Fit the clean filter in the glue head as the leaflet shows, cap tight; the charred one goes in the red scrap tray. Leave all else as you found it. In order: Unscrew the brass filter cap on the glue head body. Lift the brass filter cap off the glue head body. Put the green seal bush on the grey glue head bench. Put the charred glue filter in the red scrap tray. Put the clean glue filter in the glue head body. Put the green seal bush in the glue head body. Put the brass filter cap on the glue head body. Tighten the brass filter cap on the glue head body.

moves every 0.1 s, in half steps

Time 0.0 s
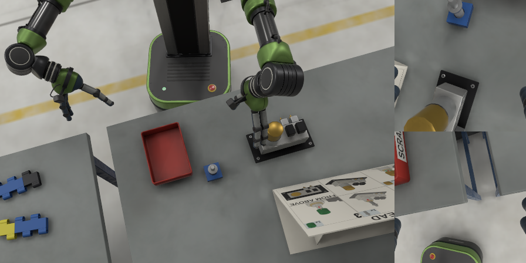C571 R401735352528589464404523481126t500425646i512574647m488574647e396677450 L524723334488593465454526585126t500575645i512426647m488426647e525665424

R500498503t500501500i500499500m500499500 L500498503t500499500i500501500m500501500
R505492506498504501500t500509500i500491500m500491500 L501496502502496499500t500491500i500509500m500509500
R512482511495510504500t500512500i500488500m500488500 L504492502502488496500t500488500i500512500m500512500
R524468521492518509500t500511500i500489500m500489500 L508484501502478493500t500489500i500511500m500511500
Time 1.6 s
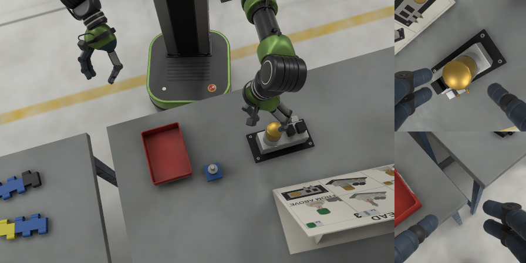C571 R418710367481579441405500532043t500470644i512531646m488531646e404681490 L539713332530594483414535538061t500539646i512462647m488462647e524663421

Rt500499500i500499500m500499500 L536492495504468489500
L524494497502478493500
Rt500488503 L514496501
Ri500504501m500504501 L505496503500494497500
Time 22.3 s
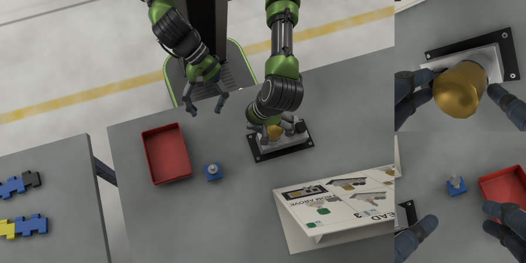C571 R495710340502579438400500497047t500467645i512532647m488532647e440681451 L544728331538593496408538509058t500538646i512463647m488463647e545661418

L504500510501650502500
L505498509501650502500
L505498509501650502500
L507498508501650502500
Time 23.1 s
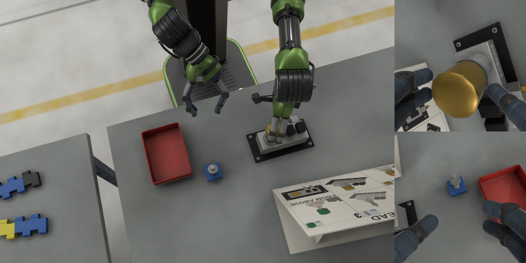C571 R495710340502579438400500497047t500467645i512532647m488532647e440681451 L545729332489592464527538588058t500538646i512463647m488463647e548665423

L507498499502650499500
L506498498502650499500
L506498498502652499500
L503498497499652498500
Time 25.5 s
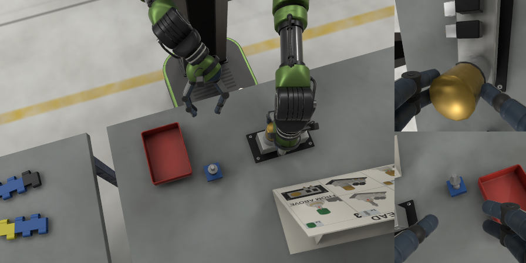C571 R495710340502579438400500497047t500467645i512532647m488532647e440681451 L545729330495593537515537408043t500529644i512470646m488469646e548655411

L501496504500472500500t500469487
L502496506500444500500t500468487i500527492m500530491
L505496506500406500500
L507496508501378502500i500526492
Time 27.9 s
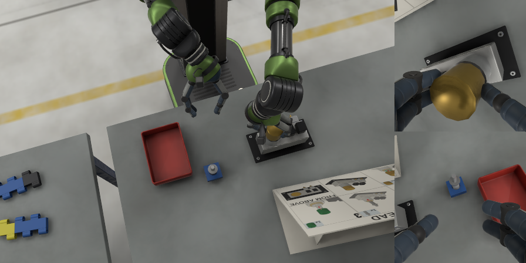C571 R495710340502579438400500497047t500467645i512532647m488532647e440681451 L544728331538593497408538508041t500529644i512472646m488470647e545661418

L503494495497348500500
L505492496497348500500
L506490498497350500500
L507490499499352498500
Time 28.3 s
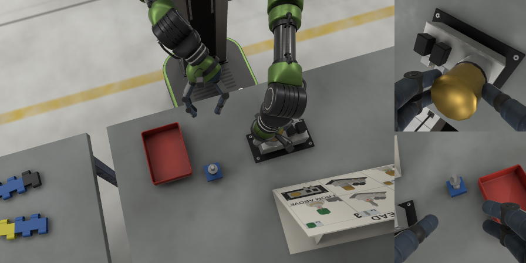C571 R495710340502579438400500497047t500467645i512532647m488532647e440681451 L544728330527593526432537437041t500530644i512473646m488471647e546657414

L507488499499368498500
L506486500499390498500
L503486500499428498500
hold
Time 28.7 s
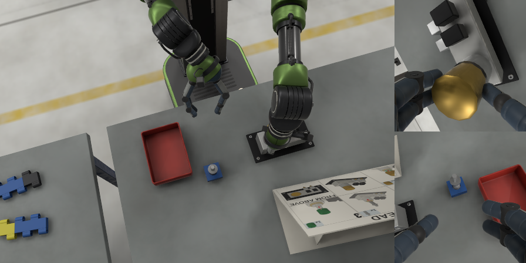C571 R495710340502579438400500497047t500467645i512532647m488532647e440680452 L545728330508593536477537410041t500530644i512473646m488471647e547656412

hold
hold
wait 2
Lt500482495i500512497m500514496
Lt500501500i500501500m500501500
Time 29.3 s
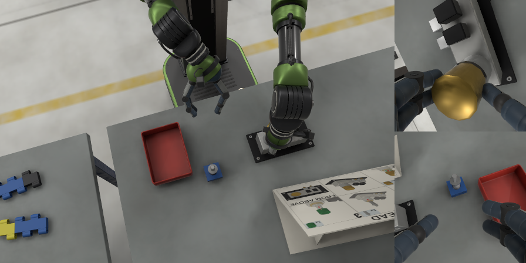C571 R495710340502579438400500497047t500467645i512532647m488532647e440680452 L545728330507593536480537409042t500531644i512473646m488471647e547656412

Lt500501500i500499500m500499500
Lt500502500i500497500m500497500
Lt500502500i500496500m500496500
Lt500505500i500493499m500493499
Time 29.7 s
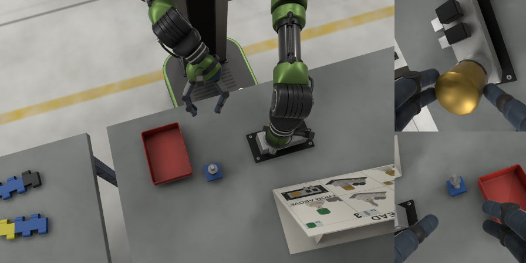C571 R495710340502579438400500497047t500467645i512532647m488532647e440680451 L544726330508593536480537409048t500534645i512469647m488468647e547656412

Li500493499
Lt500502501i500495500m500497500
Li500498500m500499500
hold
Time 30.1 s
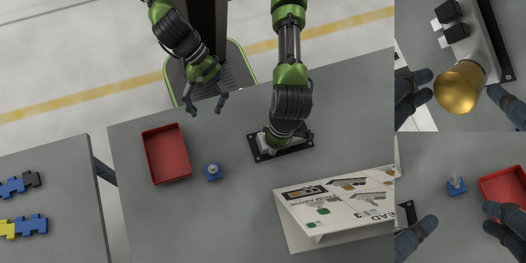C571 R495710340502579438400500497047t500467645i512532647m488532647e440681451 L544727330508593537480537409058t500538645i512463646m488463647e547655411

L501502504500514500500t500501500
L498508504500540500500t500501500
L497510505500576500500
L495506507500608500500
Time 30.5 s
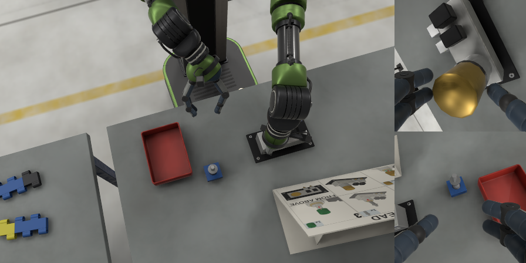C571 R495710340502579438400500497047t500467645i512532647m488532647e440680451 L544728330514593535464538415058t500538646i512463646m488463647e547655411

L494502508500632500500
L494500508498644501500
L495498510498648501500
L496498511498650501500
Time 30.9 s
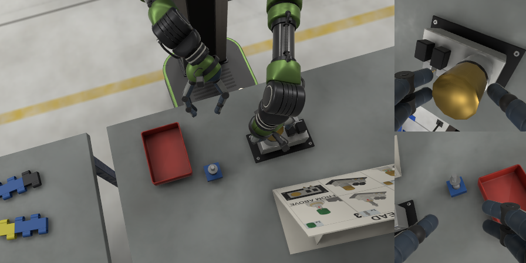C571 R495710340502579438400500497047t500467645i512532647m488532647e440681451 L544728331535593516416538462058t500538646i512463646m488463647e545658415

L498498510500650500500
L501500510501650502500
L502498509501650502500
L504500510501650502500
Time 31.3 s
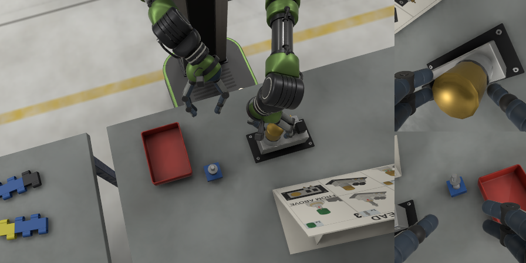C571 R495710340502579438400500497047t500467645i512532647m488532647e440681451 L544728332535593485415538537058t500538646i512463646m488463647e546662420

L504498507501650502500
L505500509502650499500
L507498508502650499500
L507498505502650499500
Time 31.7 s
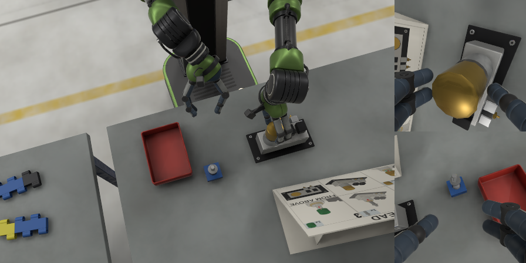C571 R495710340502579438400500497047t500467645i512532647m488532647e440681451 L545728332512592464470538587058t500538646i512463646m488463647e547665423

L507498505503650500500
L507500502503650500500
L507500502502650499500
L507498499500650500500
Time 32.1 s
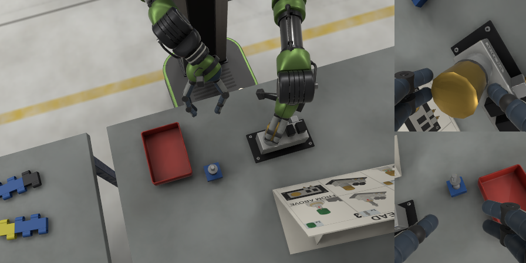C571 R495710340502579438400500497047t500467645i512532647m488532647e440681451 L545728331482593467544538581058t500538646i512463646m488463647e549664422

L507498499500652500500
L506498498502652499500
L503498497500652497500
L502498496499650498500
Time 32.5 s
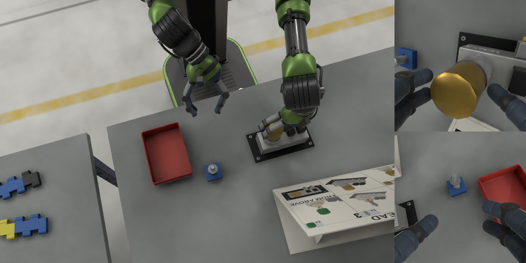C571 R495710340502579438400500497047t500467645i512532647m488532647e440681451 L545728331464592488587538531058t500538646i512463646m488463647e550661418

L502498496499650498500
L499498496499650498500
L499498496499650498500
L496498495497650500500
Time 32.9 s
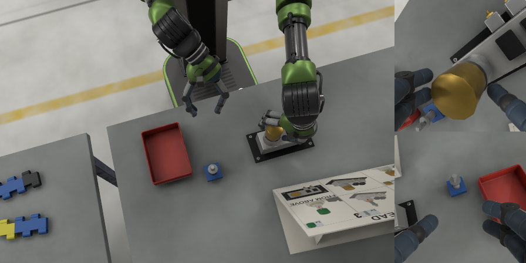C571 R495710340502579438400500497047t500467645i512532647m488532647e440681451 L545728331469592522576538448058t500538646i512463646m488463647e549657413

L497498497497640500500
L496498498497622500500
L497498500497590500500
L498498501497554500500
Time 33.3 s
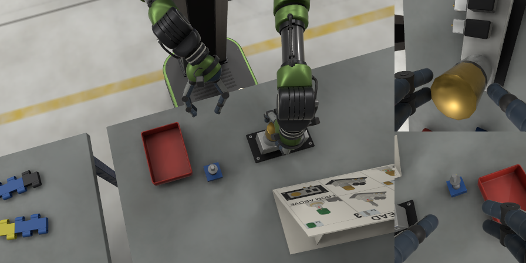C571 R495710340502579438400500497047t500467645i512532647m488532647e440681451 L545728330490593537524538411058t500538646i512463646m488463647e548655411

hold
hold
L501498502500502500500
hold
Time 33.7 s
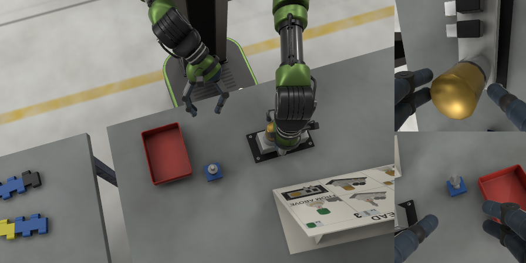C571 R495710340502579438400500497047t500467645i512532647m488532647e440681451 L545728330494593537514537408058t500538646i512463646m488463647e548655411

hold
hold
Lt500496500i500504500m500504500
Lt500488500i500512500m500512500
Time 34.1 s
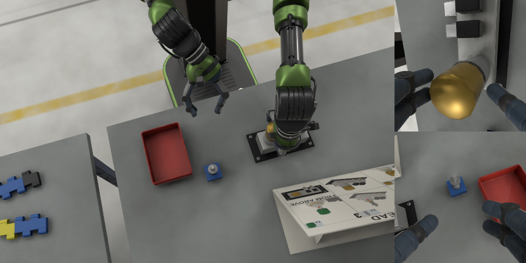C571 R495710340502579438400500497047t500467645i512532647m488532647e440681451 L545728330494593537514537408057t500538646i512463646m488463647e548655411

Lt500488500m500512500
Lt500496499i500502500m500503500
Lt500485495i500510497m500511497
Lt500472489i500521494m500521493
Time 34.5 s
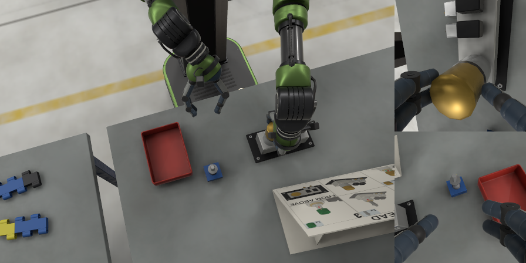C571 R495710340502579438400500497047t500467645i512532647m488532647e440681451 L545728330494593537514537408044t500530645i512469646m488469647e548655411

L500498503500496500500t500467486i500526492m500527491
L501498504500472500500i500526492
L502496506500442500500t500467486i500528491m500529490
L505496506500406500500
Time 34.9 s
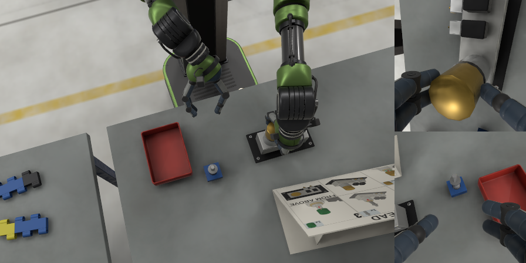C571 R495710340502579438400500497047t500467645i512532647m488532647e440681451 L545728330490593536525537411042t500529644i512470646m488470646e548656412

L505496509501378502500
L505496509501360502500
L504496510500352500500
L504496510502350499500
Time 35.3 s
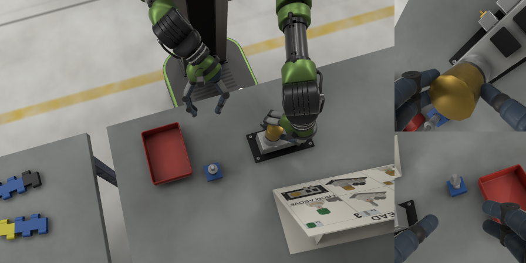C571 R495710340502579438400500497047t500467645i512532647m488532647e440680451 L546728331467593517582537457042t500529644i512471646m488470646e549659415

L502496511502350499500
L501496510501350502500
L498496510501348502500
L497496508501348502500
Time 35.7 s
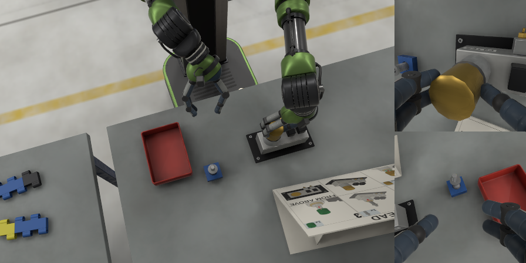C571 R495710340502579438400500497047t500467645i512532647m488532647e440680451 L545728332465593487587537531042t500529644i512471646m488470646e550662420

L497496508501348502500
L495496507501350502500
L494496505501350502500
L493496504501350502500
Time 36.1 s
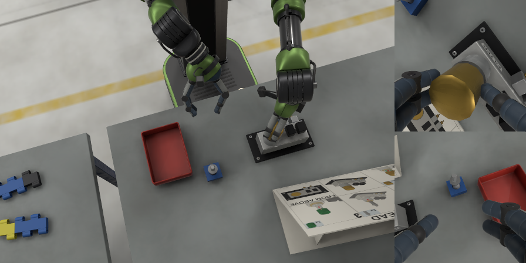C571 R495710340502579438400500497047t500467645i512532647m488532647e440681451 L545728332486593466536537586042t500529644i512471646m488470646e548664422

L493496501498348501500
L494496500498348501500
L494496500498348501500
L495496497498348501500
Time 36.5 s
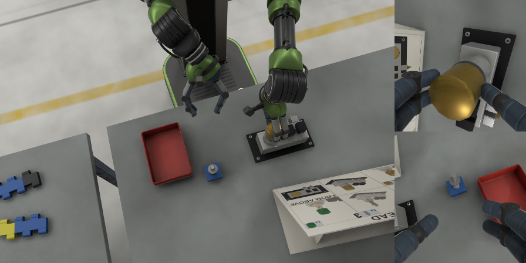C571 R495710340502579438400500497047t500467645i512532647m488532647e440681451 L544728332517593466461537584042t500529644i512471646m488470646e547664422

L496496495498348501500
L499496496498348501500
L500496494498348501500
L502496496497348500500
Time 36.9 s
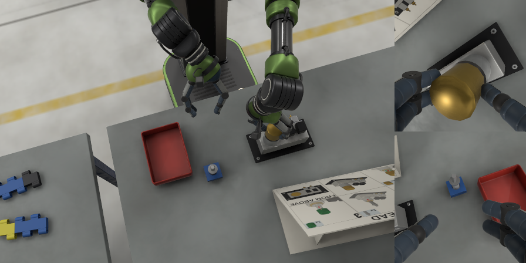C571 R495710340502579438400500497047t500467645i512532647m488532647e440681451 L544728331536593490411537528042t500529644i512471646m488470646e545662419

L503496495497348500500
L505496496497348500500
L505494496497348500500
L506492498499348498500
